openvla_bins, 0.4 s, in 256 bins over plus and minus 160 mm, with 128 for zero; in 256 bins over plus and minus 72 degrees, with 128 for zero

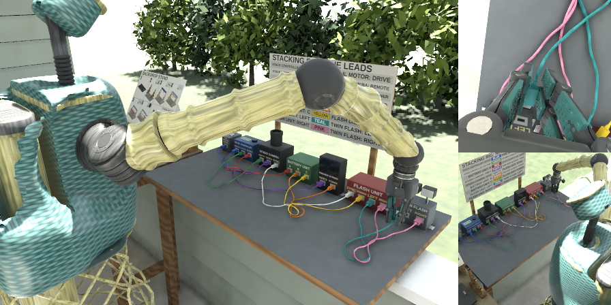R 550 215 1213, 1 92 38, -69 -27 67, 17. Base. Camera 739, -2 -92 -38

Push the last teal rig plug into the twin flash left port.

137 135 137 128 129 129 0 128 128 128
